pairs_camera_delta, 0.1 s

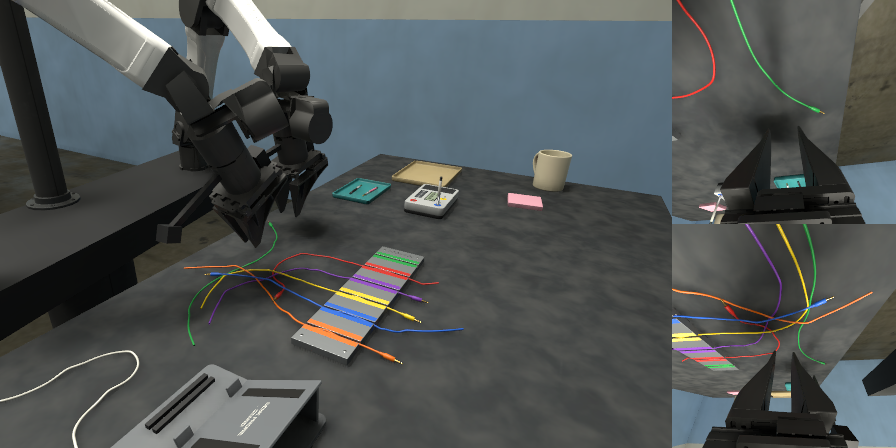R -136 23 672, 27 60 75, -79 -31 53, 21. L -93 -30 839, 14 80 58, -83 -23 51, 36. Camera 361, 2 -92 -40

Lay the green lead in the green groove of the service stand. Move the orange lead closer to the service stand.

R: position x=-9 y=-10 z=+13 rotation rx=+1.0 ry=-9.6 rz=-6.5 | L: position x=-30 y=-7 z=+11 rotation rx=+3.0 ry=-4.1 rz=-2.5 grip=-1
